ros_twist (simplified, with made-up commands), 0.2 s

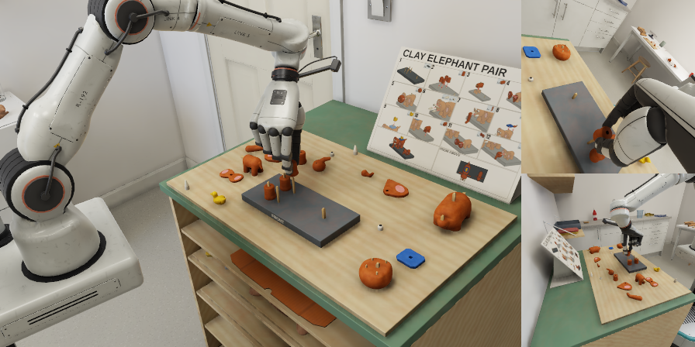R 598 -41 120, 0 -1 -100, -77 -64 1, 8, tips 24 44 176, 22 84 178, 9 64 89, -15 61 79, -31 60 72. Base. Camera 74 -935 730, 38 77 -52, 86 -50 -11

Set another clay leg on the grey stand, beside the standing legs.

twist: {linear: {x: -0.001, y: 0.000, z: -0.025}, angular: {x: 0.04, y: 0.09, z: 0.00}}
gripper: {position: 0.000}
thumb: {thumb_x: 0.000, thumb_y: 0.000, thumb_z: 0.000}
index: {index_x: 0.000, index_y: 0.000, index_z: 0.000}
middle: {middle_x: 0.000, middle_y: 0.000, middle_z: 0.000}
ring: {ring_x: 0.000, ring_y: 0.000, ring_z: 0.000}
little: {little_x: 0.000, little_y: 0.000, little_z: 0.000}
cmd_vel: {linear: {x: 0.000, y: 0.000}, angular: {z: 0.00}}
